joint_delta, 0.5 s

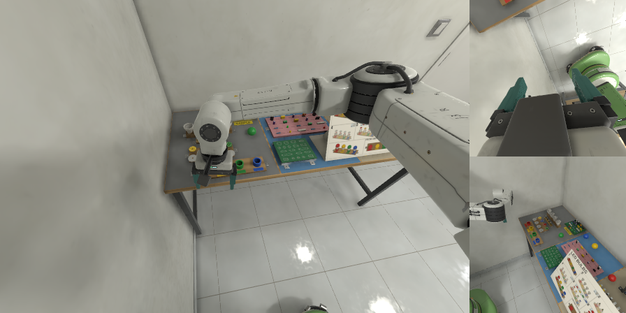R joints 47 82 -103 99 -94 76 -95, 767 52 228, -4 10 -99, -55 -83 -6, 94. Torso joints 614. Base. Camera 506 152 690, 53 -35 -77, -55 -83 0

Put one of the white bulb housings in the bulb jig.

R478527489498478510447500
